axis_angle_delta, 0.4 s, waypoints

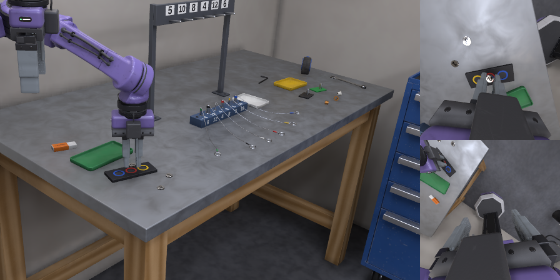R 417 -74 308, 0 0 -100, 0 -100 0, 94. L 602 118 40, 1 0 -100, -100 0 -1, 17. Camera 532 -937 585, 21 88 -41, 98 -20 8

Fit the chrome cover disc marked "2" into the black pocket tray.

right position: 0.0 -0.1 0.0
left position: -0.1 0.9 -1.1; rotation: 0.99 0.14 0.00 0.3; gripper: 1.4
